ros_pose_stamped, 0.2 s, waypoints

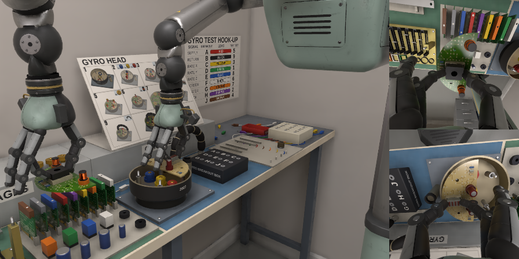R 427 49 117, 0 -1 -100, 4 100 -1, 20, tips 0 -20 144, 23 81 144, 0 18 146, -23 83 143. L 432 371 182, -1 -1 -100, -2 -100 1, 28, tips 0 24 145, 23 -77 145, 0 -22 145, -23 -80 145. Base. Camera -134 651 427, 60 -75 -28, -78 -63 0
right_pose: {position: {x: 0.4274, y: 0.0490, z: 0.1165}, orientation: {x: -0.018, y: -1.000, z: 0.003, w: 0.001}}
right_gripper: {position: 0.0203}
right_thumb: {thumb_x: 0.0000, thumb_y: -0.0203, thumb_z: 0.1442}
right_index: {index_x: 0.0230, index_y: 0.0812, index_z: 0.1442}
right_middle: {middle_x: 0.0000, middle_y: 0.0177, middle_z: 0.1459}
right_ring: {ring_x: -0.0230, ring_y: 0.0834, ring_z: 0.1434}
left_pose: {position: {x: 0.4320, y: 0.3713, z: 0.1824}, orientation: {x: 1.000, y: -0.011, z: -0.003, w: 0.007}}
left_gripper: {position: 0.0282}
left_thumb: {thumb_x: 0.0000, thumb_y: 0.0240, thumb_z: 0.1452}
left_index: {index_x: 0.0230, index_y: -0.0774, index_z: 0.1450}
left_middle: {middle_x: 0.0000, middle_y: -0.0219, middle_z: 0.1454}
left_ring: {ring_x: -0.0230, ring_y: -0.0804, ring_z: 0.1446}
base: {forward: 0.0000, left: 0.0000, turn_left: 0.000}

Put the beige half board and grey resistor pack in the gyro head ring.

right_pose: {position: {x: 0.4270, y: 0.0489, z: 0.1118}, orientation: {x: -0.023, y: -1.000, z: 0.000, w: 0.002}}
right_gripper: {position: 0.0065}
right_thumb: {thumb_x: 0.0000, thumb_y: -0.0075, thumb_z: 0.1396}
right_index: {index_x: 0.0230, index_y: 0.0811, index_z: 0.1443}
right_middle: {middle_x: 0.0000, middle_y: -0.0020, middle_z: 0.1377}
right_ring: {ring_x: -0.0230, ring_y: 0.0897, ring_z: 0.1392}
left_pose: {position: {x: 0.4320, y: 0.3718, z: 0.1826}, orientation: {x: 1.000, y: -0.011, z: -0.003, w: 0.007}}
left_gripper: {position: 0.0119}
left_thumb: {thumb_x: 0.0000, thumb_y: 0.0093, thumb_z: 0.1408}
left_index: {index_x: 0.0230, index_y: -0.0771, index_z: 0.1451}
left_middle: {middle_x: 0.0000, middle_y: 0.0004, middle_z: 0.1371}
left_ring: {ring_x: -0.0230, ring_y: -0.0803, ring_z: 0.1446}
base: {forward: -0.0001, left: -0.0003, turn_left: 0.000}
